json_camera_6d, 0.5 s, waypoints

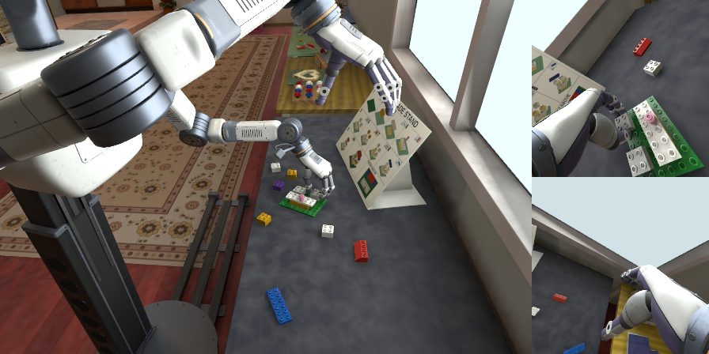R 153 -131 605, 6 82 57, 95 13 -28, 96, tips 15 -12 123, 21 106 124, 4 106 125, -13 107 122, -28 104 102. L 167 50 1143, 6 83 56, -84 -26 47, 26, tips 15 -26 124, 24 -66 126, 7 -67 125, -10 -41 56, -22 -42 51. Base. Camera 734, -6 -82 -57
{"right": {"position": [0.153, -0.131, 0.605], "rotation": [0.305, -0.555, 0.774, 0.951, 0.130, -0.282], "gripper": 0.096, "thumb": [0.015, -0.012, 0.123], "index": [0.021, 0.106, 0.124], "middle": [0.004, 0.106, 0.125], "ring": [-0.013, 0.107, 0.122], "little": [-0.028, 0.104, 0.102]}, "left": {"position": [0.167, 0.050, 1.143], "rotation": [-0.538, 0.495, -0.683, -0.841, -0.260, 0.474], "gripper": 0.026, "thumb": [0.015, -0.026, 0.124], "index": [0.024, -0.066, 0.126], "middle": [0.007, -0.067, 0.125], "ring": [-0.010, -0.041, 0.056], "little": [-0.022, -0.042, 0.051]}, "base": [0.000, 0.000, 0.000]}

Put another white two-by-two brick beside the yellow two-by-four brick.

{"right": {"position": [0.153, -0.131, 0.605], "rotation": [0.305, -0.555, 0.774, 0.951, 0.130, -0.282], "gripper": 0.096, "thumb": [0.015, -0.012, 0.123], "index": [0.021, 0.106, 0.124], "middle": [0.004, 0.106, 0.125], "ring": [-0.013, 0.107, 0.122], "little": [-0.028, 0.104, 0.102]}, "left": {"position": [0.167, 0.054, 1.145], "rotation": [-0.526, 0.483, -0.700, -0.849, -0.245, 0.468], "gripper": 0.011, "thumb": [0.018, -0.057, 0.112], "index": [0.021, -0.049, 0.120], "middle": [0.006, -0.052, 0.118], "ring": [-0.010, -0.043, 0.055], "little": [-0.021, -0.042, 0.051]}, "base": [0.000, 0.000, 0.000]}
